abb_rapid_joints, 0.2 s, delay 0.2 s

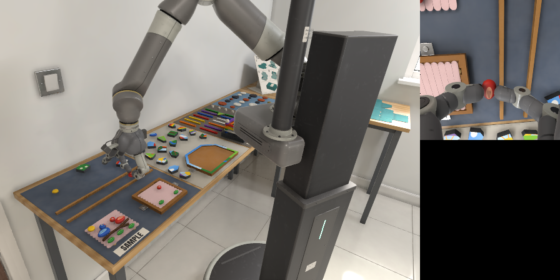R joints -57 44 13 107 -32 34 56, 270 496 867, 5 3 -100, 92 39 6, 13, tips 0 -20 158, 30 117 164, 0 16 161, -30 116 164. Torso joints 826. Base. Camera -552 644 1414, 78 -43 -45, -46 -88 4
MoveAbsJ [-57.3,44.4,13.3,106.6,-32.4,33.6,55.6], vmax, fine, tool0;
g_MoveTo 13.3;
Set_thumb [0.0,-20.5,158.1];
Set_index [30.3,117.0,163.7];
Set_middle [0.0,16.1,160.6];
Set_ring [-30.3,115.9,164.0];
Set_torso [826.1];
Set_base [0.0,0.0,0.0];

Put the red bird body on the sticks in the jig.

MoveAbsJ [-62.1,38.0,9.7,124.0,-31.5,20.7,65.2], vmax, fine, tool0;
g_MoveTo 0.0;
Set_thumb [0.0,-18.6,157.2];
Set_index [30.3,119.7,160.6];
Set_middle [0.0,13.4,159.5];
Set_ring [-30.3,115.9,163.9];
